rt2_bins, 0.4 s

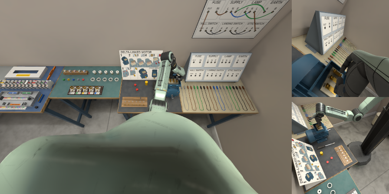R 709 -44 211, -5 2 -100, 32 -95 -4, 6, tips 22 38 129, 24 74 131, 8 52 89, -13 48 79. Base. Camera 92 20 914, 46 15 -88, 31 -95 0

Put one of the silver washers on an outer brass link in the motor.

0 116 161 137 142 149 182 241 128 128 128 128 128 128 128 128 128 128 128 128 128 128 128
